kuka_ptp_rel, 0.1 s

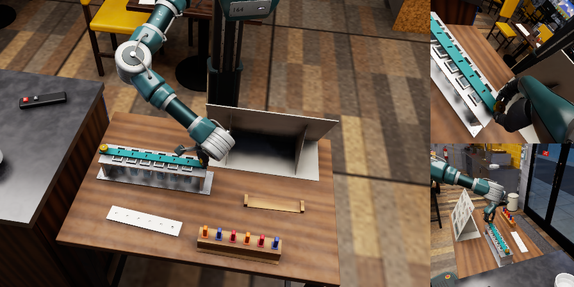R joints 66 38 -94 80 -82 97 41, 436 -185 128, 0 0 -100, -100 -3 0, 19, tips 15 30 124, 24 64 125, 6 64 125, -10 40 60, -21 40 54. Torso joints 882. Base. Camera 1197 -328 1099, -64 15 -75, 19 98 4

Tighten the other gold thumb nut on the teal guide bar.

PTP_REL {A1 -1.59, A2 2.54, A3 2.06, A4 0.72, A5 2.75, A6 -4.41, A7 7.78}
GRIP(4.5)
SET_thumb({thumb_x -0.5, thumb_y -2.7, thumb_z 1.5})
SET_index({index_x -0.1, index_y 1.5, index_z 0.6})
SET_middle({middle_x 0.2, middle_y 1.6, middle_z 0.6})
